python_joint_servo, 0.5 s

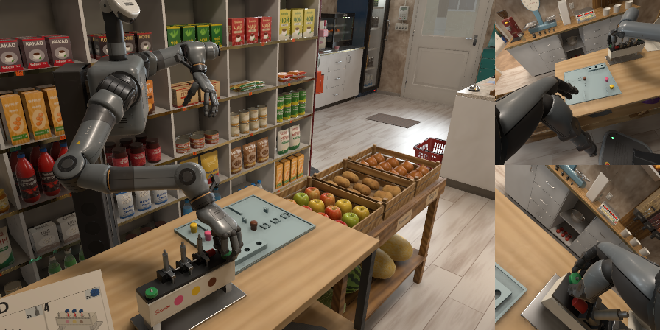R joints -31 47 27 110 31 -65 43, 353 -654 996, 0 -1 -100, 65 -76 1, 22, tips 17 27 124, 25 66 125, 6 65 125, -13 40 66. L joints 79 64 -59 127 -81 64 -136, 319 -35 1220, -37 -12 -92, -69 69 19, 96, tips 17 13 122, 29 -106 123, 6 -107 125, -18 -107 121. Torso joints 781. Base. Camera 263 -1511 1616, 15 90 -40, 99 -17 0
right.servo_j([-0.546, 0.828, 0.475, 1.911, 0.533, -1.129, 0.747])
right.gripper.move(0.022)
right.move_thumb(0.017, 0.027, 0.124)
right.move_index(0.025, 0.066, 0.125)
right.move_middle(0.006, 0.065, 0.125)
right.move_ring(-0.013, 0.040, 0.066)
left.servo_j([1.383, 1.122, -1.024, 2.219, -1.413, 1.125, -2.368])
left.gripper.move(0.096)
left.move_thumb(0.017, 0.013, 0.122)
left.move_index(0.029, -0.106, 0.123)
left.move_middle(0.006, -0.107, 0.125)
left.move_ring(-0.018, -0.107, 0.121)
torso.move(0.781)
base.move(0.000, 0.000, 0.000)

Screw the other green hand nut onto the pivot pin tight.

right.servo_j([-0.498, 0.797, 0.450, 1.913, 0.420, -1.221, 0.904])
right.gripper.move(0.003)
right.move_thumb(0.021, 0.058, 0.111)
right.move_index(0.024, 0.049, 0.119)
right.move_middle(0.006, 0.049, 0.118)
right.move_ring(-0.013, 0.040, 0.062)
left.servo_j([1.383, 1.123, -1.024, 2.219, -1.413, 1.125, -2.369])
base.move(0.000, 0.000, 0.001)
